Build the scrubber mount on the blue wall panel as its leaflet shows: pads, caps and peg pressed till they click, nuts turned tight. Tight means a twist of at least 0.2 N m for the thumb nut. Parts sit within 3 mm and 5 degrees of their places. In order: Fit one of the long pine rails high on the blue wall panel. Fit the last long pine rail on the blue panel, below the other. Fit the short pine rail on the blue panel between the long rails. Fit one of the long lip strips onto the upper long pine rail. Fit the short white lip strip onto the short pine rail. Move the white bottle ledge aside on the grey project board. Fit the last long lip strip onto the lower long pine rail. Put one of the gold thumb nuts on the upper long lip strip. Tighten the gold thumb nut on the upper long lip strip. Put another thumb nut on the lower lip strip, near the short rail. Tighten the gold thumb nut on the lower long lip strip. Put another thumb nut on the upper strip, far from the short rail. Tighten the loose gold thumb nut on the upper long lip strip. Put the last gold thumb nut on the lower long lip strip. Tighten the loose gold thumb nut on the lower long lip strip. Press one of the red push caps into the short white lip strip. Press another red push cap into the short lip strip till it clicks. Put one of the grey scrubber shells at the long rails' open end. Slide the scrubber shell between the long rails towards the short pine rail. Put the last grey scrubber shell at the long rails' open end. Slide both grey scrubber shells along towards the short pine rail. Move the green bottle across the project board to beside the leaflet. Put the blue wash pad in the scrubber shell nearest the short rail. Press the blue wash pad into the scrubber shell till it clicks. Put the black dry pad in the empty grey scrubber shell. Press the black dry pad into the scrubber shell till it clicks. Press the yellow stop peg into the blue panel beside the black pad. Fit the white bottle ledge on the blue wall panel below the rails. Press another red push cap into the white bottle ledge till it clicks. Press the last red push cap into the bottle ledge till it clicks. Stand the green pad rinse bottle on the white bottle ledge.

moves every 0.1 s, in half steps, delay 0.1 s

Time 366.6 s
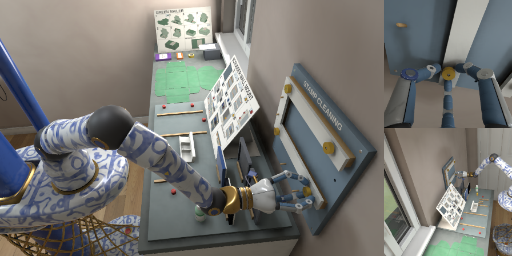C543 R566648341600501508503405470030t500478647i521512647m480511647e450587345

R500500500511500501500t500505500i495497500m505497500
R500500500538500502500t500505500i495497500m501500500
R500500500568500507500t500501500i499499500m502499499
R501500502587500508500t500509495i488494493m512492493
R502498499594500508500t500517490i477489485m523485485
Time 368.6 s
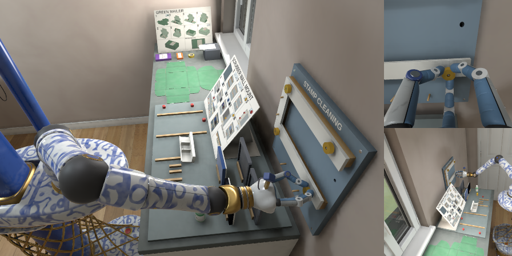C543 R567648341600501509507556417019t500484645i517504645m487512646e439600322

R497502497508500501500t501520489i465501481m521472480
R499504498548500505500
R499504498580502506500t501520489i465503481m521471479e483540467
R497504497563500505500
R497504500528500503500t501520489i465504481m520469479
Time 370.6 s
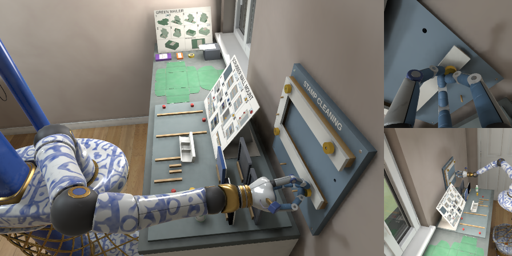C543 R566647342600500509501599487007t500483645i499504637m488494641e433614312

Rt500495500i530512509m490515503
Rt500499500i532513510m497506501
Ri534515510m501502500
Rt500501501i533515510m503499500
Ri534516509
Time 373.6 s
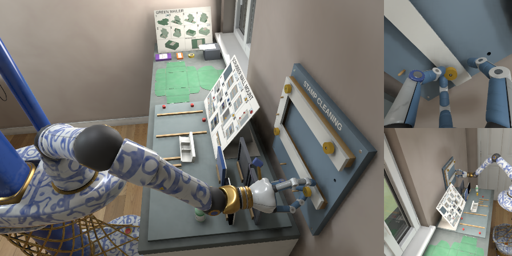C543 R566649342600501509509466407036t500487646i543524646m486497645e445591334

R498490488510502500500t500521488i475486493m528495483
R498488488513502500500t500524487i480488493m529494482
R499486486535502502500t500524487i488493496m527495484
R497486484562502503500t500524487i490494497m527496484
R497488484581502504500
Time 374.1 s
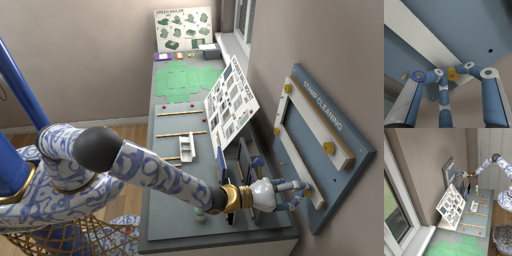C543 R567649343600502510510484402014t500491646i522512642m492493642e444593331

R499488483588504506500m527496483
R500490482590504506500t500524485i489497496m527495482
R499494480586502507500t500526484i487498495m529493481e478530461
R499498477558502504500t500527485i488498495m530493481
hold
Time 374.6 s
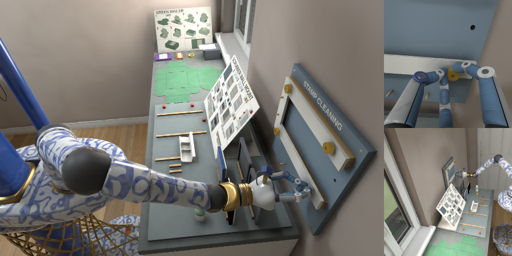C543 R567648344600501509508550414010t500492646i521505642m493494643e440598323

Rt500528484i488500495m532492479
hold
Rt500522487i492499497m526493484
Rt500508496i498500499m510497495
Rt500500499i501501500m501500499
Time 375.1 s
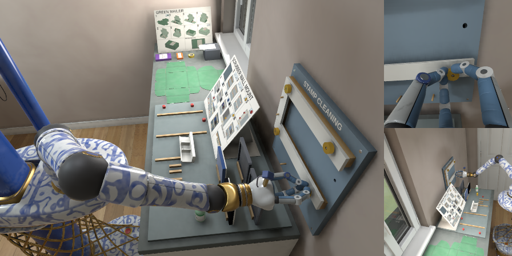C543 R566647343600500510508558419010t500491649i519503640m491493645e439599322

Rt500500499i502502501m500502500
Rt500501498i503503501m500504499
Rt500502498i503503501m500504500
Rt500498497i506506502m498509500
Rt500488496i513512504m488515500
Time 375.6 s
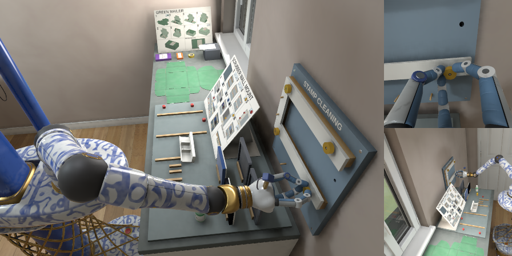C543 R566648342600501509507558419020t500485649i522506641m486492645e439599322

Rt500488496i512512505m489523501
Rt500490496i508509503m491523500
R496500498t500498500i502504502m498515501
R482500500501500502500t500502502i499501501m502502501
R467498498498500504500t500503502i497500501m504496501
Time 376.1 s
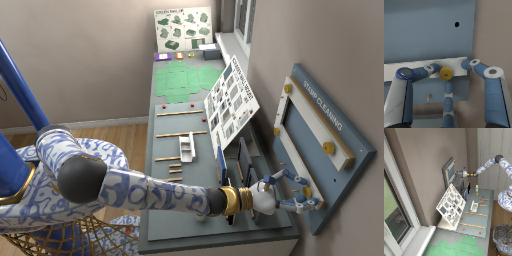C543 R565648340600501508506559419047t500473646i534518646m475517646e438599321

R465498498490500510500i496499500
R469498500483498517500i496498500
R464496504478498523500i496498500
R455496506475496526500i496498500
R445494512473494527500i496498500
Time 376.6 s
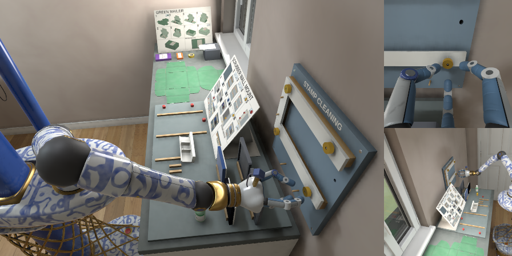C543 R555647341598518509500546411039t500475647i528516647m479512646e431584326

R440496516473494527500i496498500
R435494525474494529500i496497500
R430494534474492529500i496497500
R428494544474490529500
R427494553476488530500i498499500
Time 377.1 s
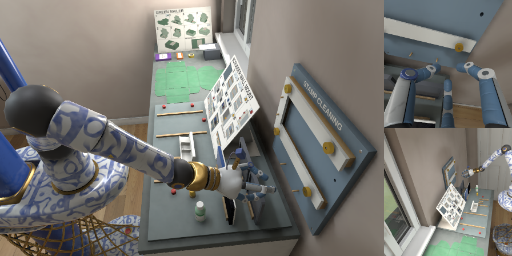C543 R539647347591540508497525403035t500475647i523513647m479512646e423568337

R426494564476486530500
R423494574476486530500
R425496582477486529500
R426496587479486528500
R430498591480484527500
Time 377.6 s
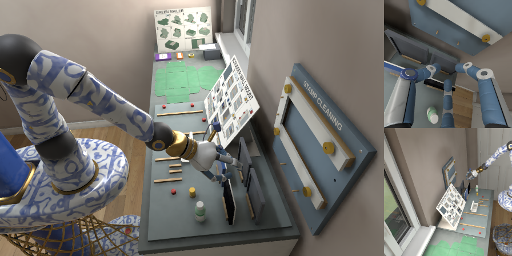C543 R516646367576565506506502400034t500475647i522512647m479512646e408551362

R433498594483484524500
R438500598486486524500
R441500598488486523500
R443502601488486523500
R445502603488486520500
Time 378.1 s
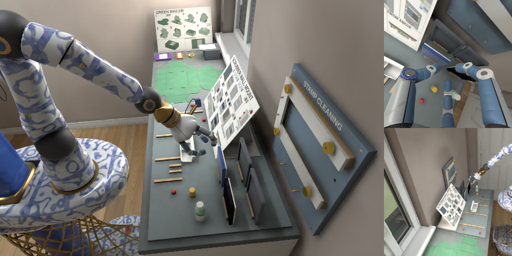C543 R499646392560580505520491402034t500475647i522512647m479512646e397547378

R447502603490486519500
R449504604492486519500
R450506606492486519500
R453506606492486519500
R453506606494486518500e553506480
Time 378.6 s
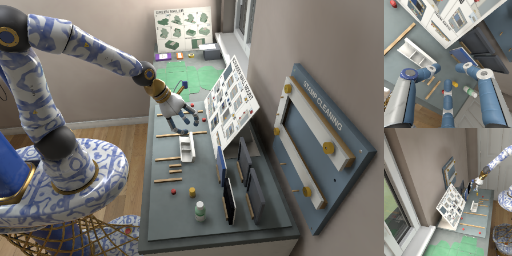C543 R485647419546589504533487407034t500475647i522512647m479512646e397547382

R454508605496486517500e567512481
R456510604494488515500e577518493
R456512607494488515500e584524508
R458514607494488515500
R459516604497488515500
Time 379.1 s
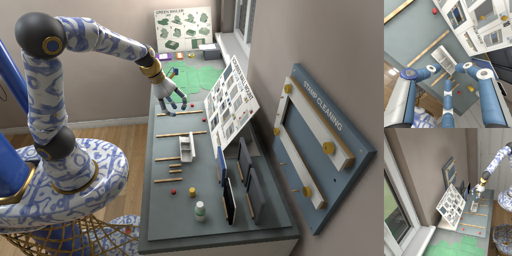C543 R473650443534594503544487411034t500475647i522512647m479512646e413550381

R460518606497488515500
R460520603496488514500e570546556
R462524604497488513500e563550564
R463526603499488514500e553552570
R465530602499488514500e544556578
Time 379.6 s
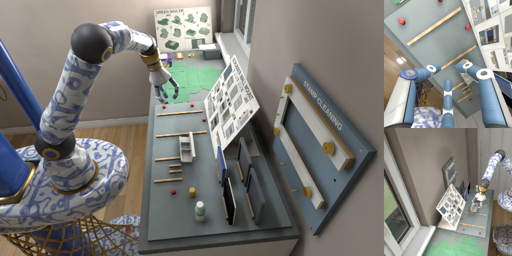C543 R462656471521598501555489417034t500475647i522512647m479512646e432561395

R466536600499488511500e536562582
R466544598499488511500e529566582
R468550594500490513500e522572583
R472560588500490513500
R477572579500488513500
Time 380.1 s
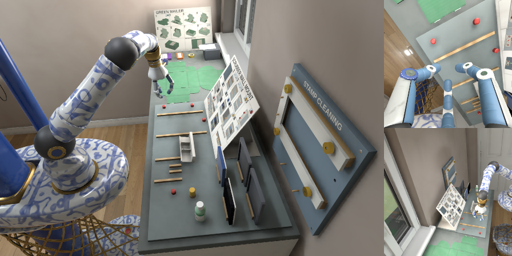C543 R452669499507600499565495424034t500475647i522512647m479512646e442583421

R482582564502488512500
R490588545502490509500
R496576524502494506500e512556524
R499556508503496503500
R503530500
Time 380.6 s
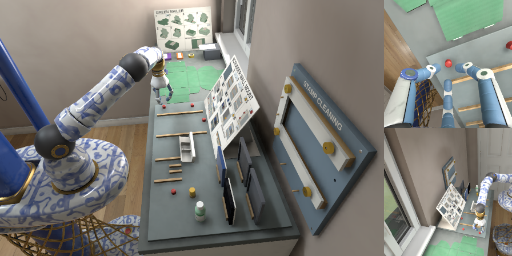C543 R449690510499600499571500429034t500475647i522512647m479512646e444600433

hold
hold
hold
hold
hold
R500496500
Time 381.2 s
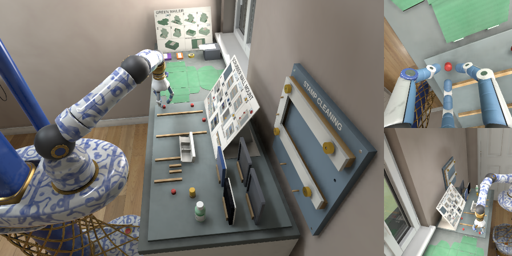C543 R449691509499600500571500429034t500475647i522512647m479512646e444600433

hold
hold
R502500499
hold
R500502500t500503500i497499500m502499500
R500510500t500505500i496498500m504498500
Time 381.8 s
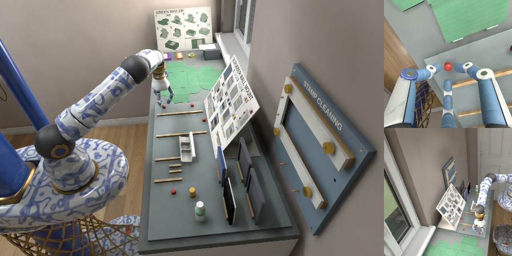C543 R449691509499600500571500429034t500475647i522512647m479512646e444600433

R500522500500502500500t500505500i496497500
R502526499t500505500i496497500m504498500
R500522500t500505500i496497500m504498500
R500514500t500505500i495498500m504498500
R500510500t500505500i495498500m504498500
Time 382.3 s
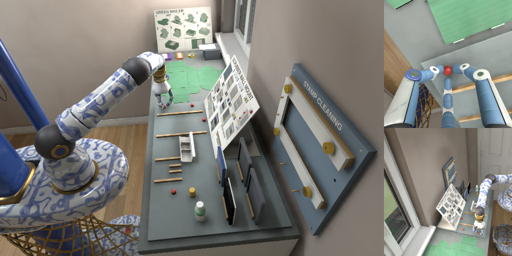C543 R449696509499600499570500429020t500483647i516509647m484509647e445603434

Rt500505500i495497500m504497500
Rt500501500i499499500m501500500
Rt500507496i490494494m509495495
Rt500514492i482489488m518490489
Rt500519489i476486483m524486484
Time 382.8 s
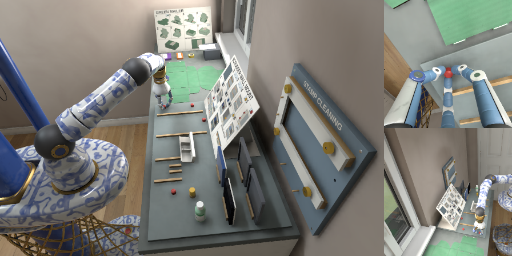C543 R450697509499600500570500429013t500486647i513507647m486508646e445603434

Ri477487484
R500496500
R500476497504502502500i477488485
R502452493507504502500
R512424480513510503500e515446446
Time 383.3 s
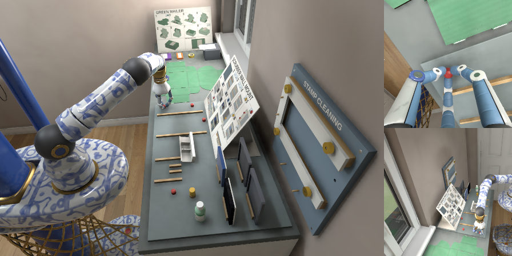C543 R450694509499600501569502428012t500487646i512506646m487508646e445599431

R520408468521514503500e523430418
R530404449527518504500e520420395
R536410437527522504500e513420383
R542418429527524504500
R547424425528524503500
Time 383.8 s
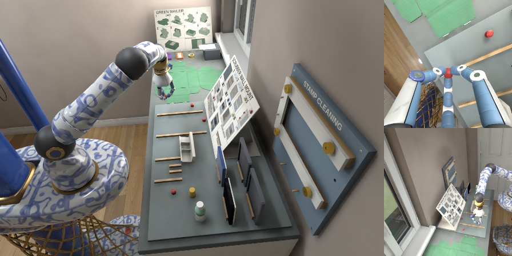C543 R456673500498598520559517421012t500487646i512506646m487508646e449583411

R550432420528526500500
R552436418528526500500e475452381
R553440420527526498500e470462388
R555446419526528497500e462466397
R555450419526528494500i477489485m522486484e454470406
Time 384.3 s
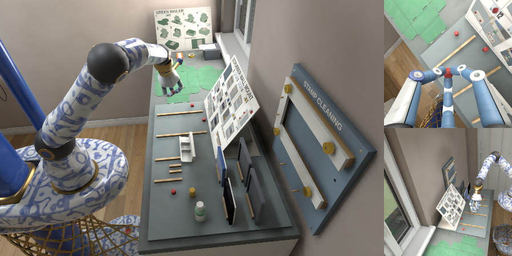C543 R471653478509588546538540416012t500487646i512506646m487508646e440566374

R556452420526528494500e450476414
R557456422525528492500e450480424
R557460425524530491500e449484435
R557462427524530488500
R555464429523528487500
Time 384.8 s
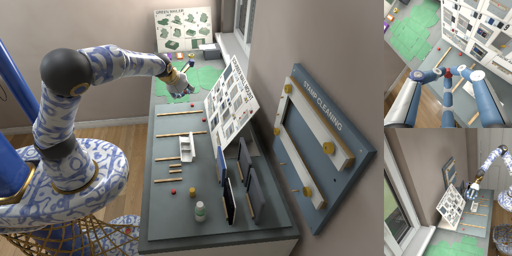C543 R486640457530574560519557420012t500487646i512507646m487507646e426560355

R556464430523530487500
R559466430521530485500
R557470434520530483500
R559472436517530483500
R560472438517532483500
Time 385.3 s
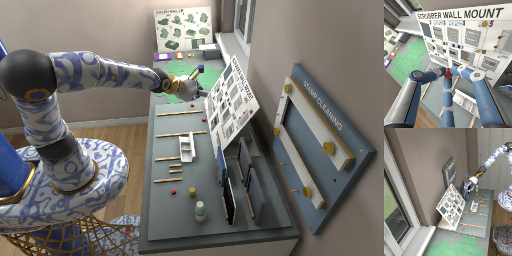C543 R501631441553558562508569428012t500487646i512507646m487507646e416557351

R558474439518532480500
R560476440516532479500
R561476445516532479500
R565476449515532480500
R566478451513532479500
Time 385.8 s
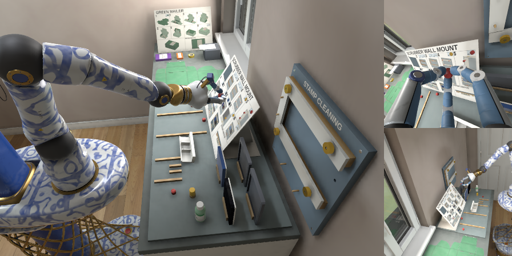C543 R519624423579536549501580440012t500487646i512507646m487507646e413553361

R567480452512532477500
R568484457509532477500
R573486463509532477500
R578488469509534477500
R582492477507532476500
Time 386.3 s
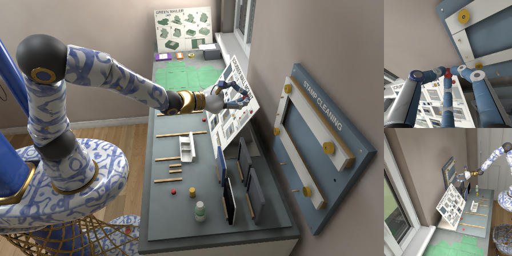C543 R536619412594517530502585447012t500487646i512507646m487507646e422556363

R581496488506530479500
R570500497504522486500
R552504504501512492500
R527502504
hold
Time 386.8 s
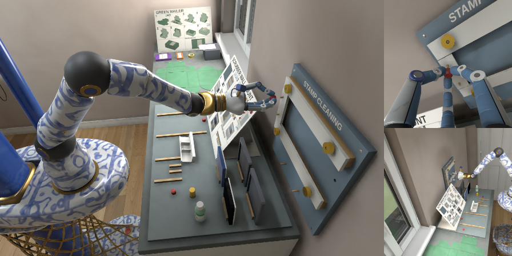C543 R556618407600501508503587450012t500487646i512507646m487507646e440567365

R501500504t500515492i480491488m520489487
Rt500512494i484493491m517491490
R501500502502500499500
R507498502
R511498504
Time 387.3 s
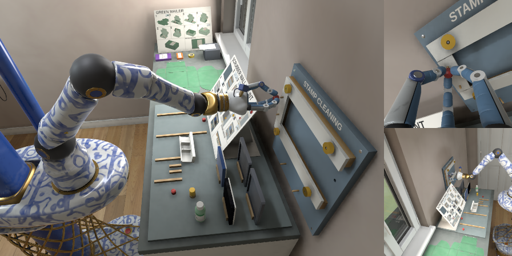C543 R557618408600500508504587450012t500487646i512507646m487508646e440568365

R514498504
R511498501
R507500499
Rt500514493i482492489m520489488
Rt500516491i479490487m522488485
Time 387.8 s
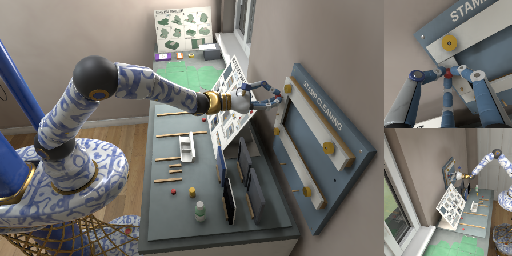C543 R559617408600500508504587451012t500487646i512507646m487508646e442569366

Rt500517490i477489485m524487483
R504500499
R499500498m523487484
R493500498
hold
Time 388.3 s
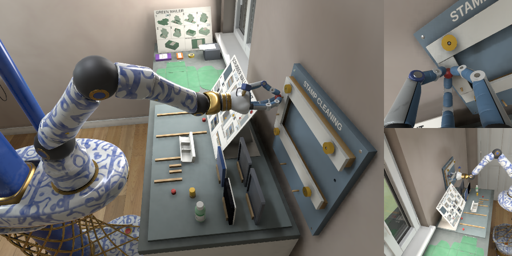C543 R559617408600500508504587451012t500488646i511507646m487508646e441568366

hold
hold
hold
R503498500501502502500
R508498501
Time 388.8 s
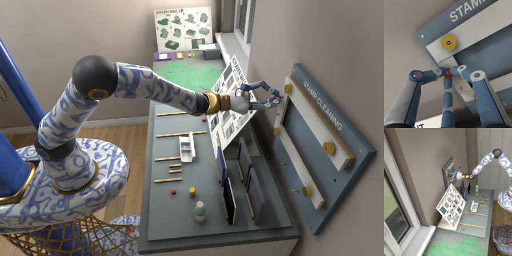C543 R558617408600500508504587451012t500488646i511507646m487507646e441568366

hold
hold
hold
hold
hold
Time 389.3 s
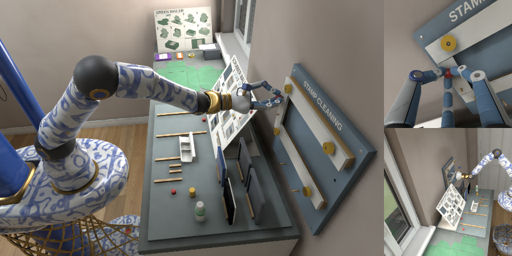C543 R559617408600501507503587451012t500488646i511507646m487507646e442569366

R499500498
hold
R500502500
hold
R500500503
R500498503
Rt499517491m524487484
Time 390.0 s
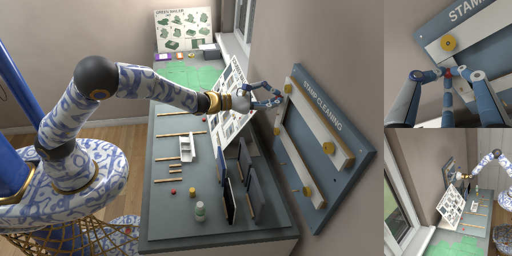C543 R559617408600501507503587451012t500488646i512507646m487507646e442569366

R500496500
hold
R499498498
R500500497
R500502497
